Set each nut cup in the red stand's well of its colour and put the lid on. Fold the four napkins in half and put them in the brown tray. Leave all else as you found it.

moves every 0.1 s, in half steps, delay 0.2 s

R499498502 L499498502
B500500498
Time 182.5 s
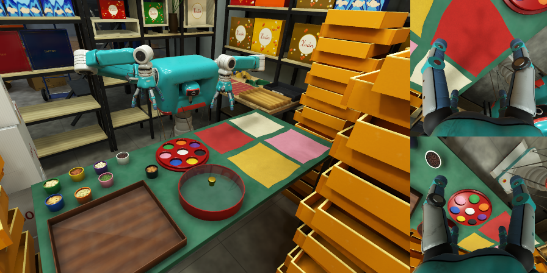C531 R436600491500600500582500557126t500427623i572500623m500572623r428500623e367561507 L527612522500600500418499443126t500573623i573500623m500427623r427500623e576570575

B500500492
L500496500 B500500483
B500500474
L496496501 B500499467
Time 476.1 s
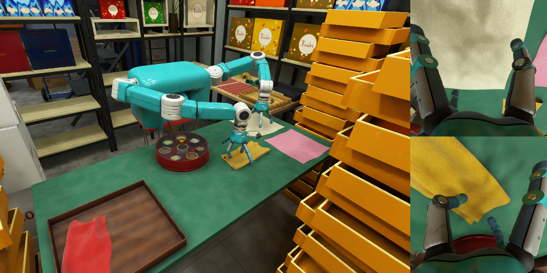C531 R541650461500600500418500443055t500466623i596500609m500535623r404500609e469591460 L587648545500600500599500483126t500573623i597500608m500428623r404500608e587575616

R501514502
R501518502
R501522502
R500524500
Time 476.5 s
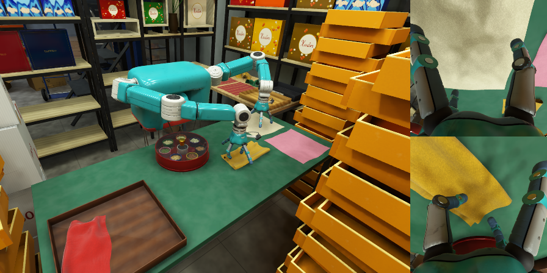C531 R541652461500600500418500443055t500466623i596500609m500535623r404500609e469592460 L587648545500600500599500483126t500573623i597500608m500428623r404500608e587575616

R500522500
R499516502
R499510502
R500508500
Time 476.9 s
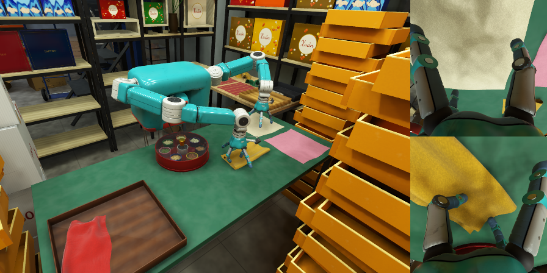C531 R541658461500600500418500443055t500466623i596500609m500535623r404500609e470595461 L588648545500600500599500483126t500573623i597500608m500428623r404500608e587575616

R501506502
R501506502502500499500
Rt500499501
hold
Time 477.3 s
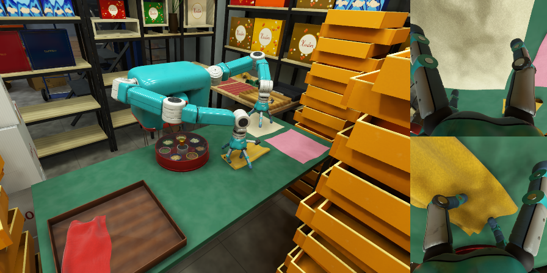C531 R541659461500600499418499443055t500466623i596500609m500535623r404500609e470596461 L587648546500600500599500483126t500573623i597500608m500428623r404500608e587575616

Rt500503501m500497501
R501508502t500504500m500496500
R501510504t500505500
R503510503t500506500m500499500
R503510503m500500501
R503510503t500505500
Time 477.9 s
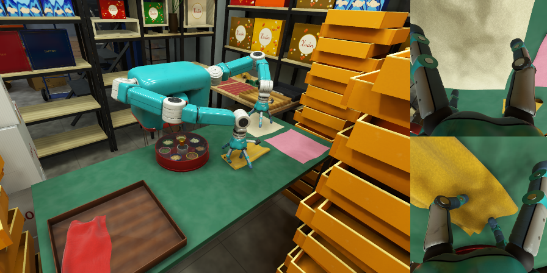C531 R542658461500600500418500443054t500468623i596500609m500535623r404500609e470596461 L587648546500600500599500483126t500573623i597500608m500428623r404500608e587575616

R503510503t500506498m500490498
R503510503t500516493i497500503m500473492r504500503
R503510503t500525487i495500504m500461482r505500504
R503506503t500523487i495500504m500465481r505500504
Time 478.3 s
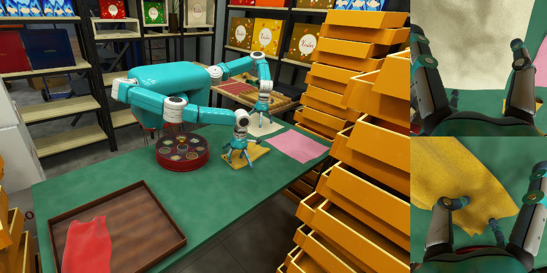C531 R542658462500600500418500443051t500472623i596500609m500538623r404500609e471596463 L587648546500600500599500483126t500573623i597500608m500428623r404500608e587575616

R503498503t500516492i495500504m500478488r505500504
R504496505t500510497i495500504m500489497r505500504
R504496505i494500504m500488495r506500504
R503496503t500513493i494500504m500485492r506500504
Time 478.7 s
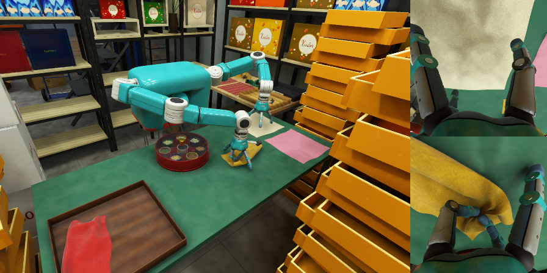C531 R543660462500600500418500443000t500493614i591500613m500506611r410500613e472597464 L587648545500600500599500483126t500573623i597500608m500428623r404500608e587575616

R503498503t500516491i494500504m500482490r506500504
R503498503t500517490i494500503m500481489r506500503
R504498505t500519489i495500503m500479487r505500503
Rt500521487m500477485r504500502e499510504
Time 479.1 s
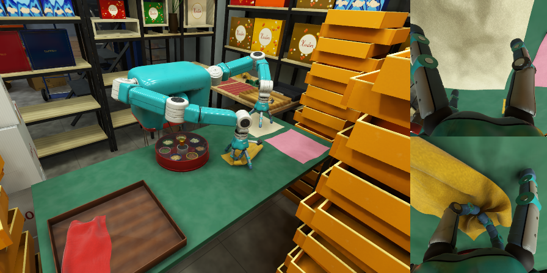C531 R544660463500600500418500443000t500494618i584500618m500506615r416500618e473597465 L587648545500600500599500483126t500573623i597500608m500428623r404500608e587575616

Rt500522485i497500502m500476483r504500502
R499504502t500522484i498500501m500475481
Rt500522483i499500500m500473480
Rm500473479r502500501
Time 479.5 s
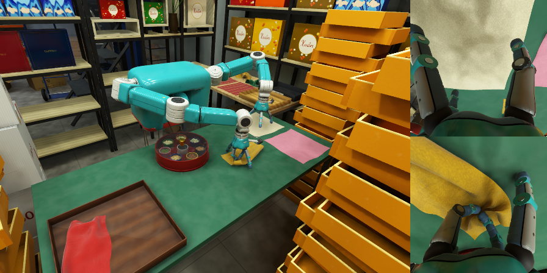C531 R545659463500600500418500443000t500495621i579500621m500507618r422500621e473597466 L587648545500600500599500483126t500573623i597500608m500428623r404500608e587575616

Ri499500500
Ri498500501
hold
hold
Rt500513489i503500498m500481486r496500498
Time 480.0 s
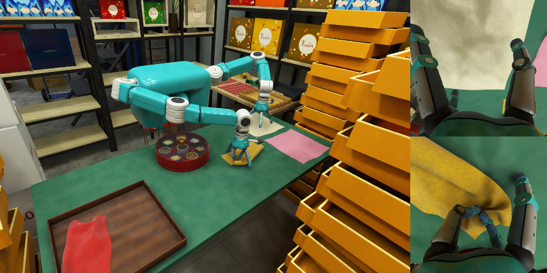C531 R545659463500600500418500443000t500496621i577500621m500508619r424500622e473597466 L587648545500600500599500483126t500573623i597500608m500428623r404500608e587575616

R498504501t500490500i511500494m500504500r489500494
R496504501t500472502i512500493m500526504r485500491
R496502499t500467503i514500491m500533505
Rt500465503i511500492r490500492
R496504501t500473501i508500493m500521502r492500494
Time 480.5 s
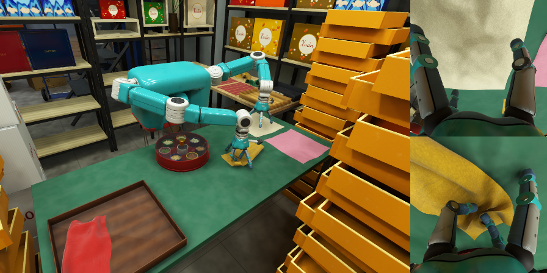C531 R544659463500600500418500443021t500483620i586500616m500518620r413500616e473598466 L587648545500600500599500483126t500573623i597500608m500428623r404500608e587575616

R496506499t500480499m500516501
R495506497500500500500t500488499m500515501
R495504497t500500501i502500498m500501502
R495504497t500518500i501500499m500484498r503500502
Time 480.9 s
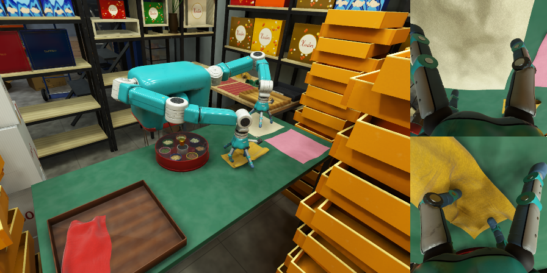C531 R544659463500600500418500443069t500452622i593500611m500534621r404500609e472597465 L587648545500600500599500483126t500573623i597500608m500428623r404500608e587575616

R495504497t500530496i499500501m500469490r505500504
R495506497t500532491i497500503m500464483r505500504
Rt500522493i495500504m500477489r505500504
R496500499t500507499i495500504m500495501r505500504
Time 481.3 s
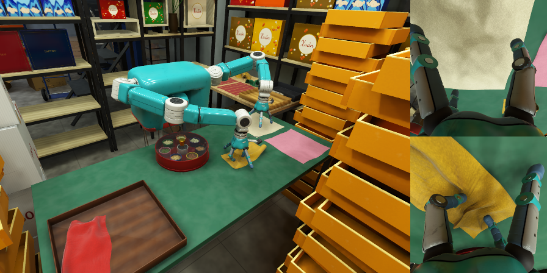C531 R544659463500600500418500443031t500471620i591500613m500516617r407500611e472597464 L587648545500600500599500483126t500573623i597500608m500428623r404500608e587575616

R496496499t500497504i495500503m500507509r506500504
Rt500495505m500509509r506500504
R498498499t500498504i498500501m500504506r506500504
R496498499t500503501i497500502m500497500r506500503
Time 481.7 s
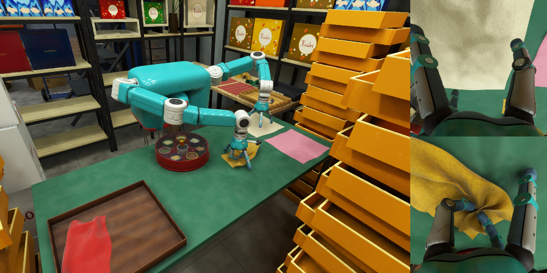C531 R543660462500600500418500443010t500482618i585500617m500506616r413500616e471598463 L587648545500600500599500483126t500573623i597500608m500428623r404500608e587575616

R496500499t500509497i497500502m500487493
Rt500511495m500484490r504500502
Rt500508498i498500501m500489496r504500502
R498498501t500501501i498500501m500498501r504500502
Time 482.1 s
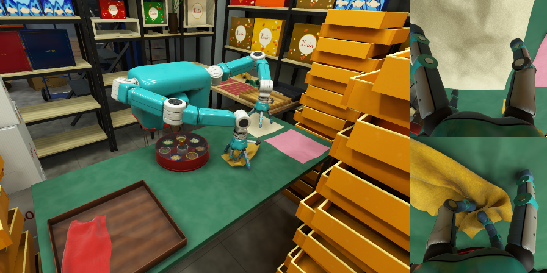C531 R542660462500600500418500443001t500487618i582500619m500502616r420500620e470598462 L587648545500600500599500483126t500573623i597500608m500428623r404500608e587575616

Rt500499502i498500501m500501503
Rt500498502m500502503r502500501
Rm500503503r499500499
Rt500498502i502500499r496500498
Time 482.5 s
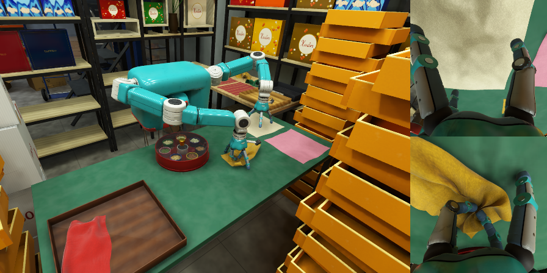C531 R542659461500600500418500443001t500488620i580500620m500502618r423500621e470598462 L587648545500600500599500483126t500573623i597500608m500428623r404500608e587575616

Ri504500497m500502502r493500496
Rt500497502i506500496m500503502r492500496
Ri507500495m500501501r492500495 Lt500497500m500503500
R501498502499500498500t500505498m500491495 L498496494500502500500t500489500m500511500
R501490502501500496500t500513493i501500499m500480485r499500500 L496494487500508500500t500488500m500512500
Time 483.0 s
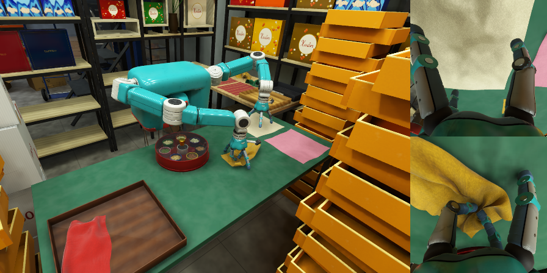C531 R542659461500600500418500443001t500488620i583500618m500503620r417500618e470597462 L587648545500600500599500483126t500573623i597500608m500428623r404500608e587575616

R502480499503500491500t500520486i496500503m500472474r504500503 L493490477500514500500t500489500m500511500
R505470496505500488500t500520486i495500503r506500504 L488488468500518500500t500492500m500511500
R509470495504502486500i494500503 L487486462500522500500m500511500
R512472492504504484500i494500503r504500502 L488486460500524500500t500495500m500511500
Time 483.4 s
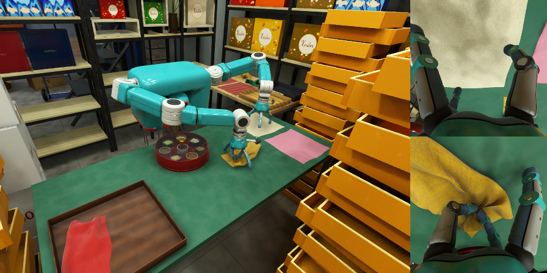C531 R543658461504600501418504443000t500489620i586500616m500502620r413500616e469597459 L587647543500600500597501478106t500560623i597500608m500440623r404500608e589576613

R514478490502506485500i495500503r504500502 L488486460500524500500t500495500m500511500
R516482489500508485500r504500502 L486488460499524498500t500493500m500511500e512508457
R515484487500510485500i496500502r504500502 L485492457499524498500t500492500m500512500e512504457
R515484487500510485500r504500502 L484494453500524500500t500492500m500512500e512512450
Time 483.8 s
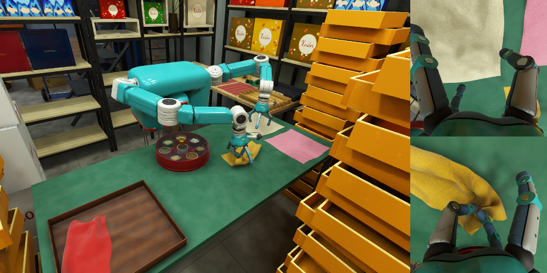C531 R546652459515599503417514445000t500489620i579500620m500502620r419500619e466595455 L584645534500600501592501461086t500553623i597500608m500453624r404500608e592579605

R517486487500510487500 L480498448500522500500t500492500m500505500e512518442
R516488485500510487500 L479502444498522501500t500491500m500505500
R518490482500510485500 L477506444498522501500t500488500
R520494482498512486500r501500500 L476508442500522500500t500495499i499500501m500511497r501500501
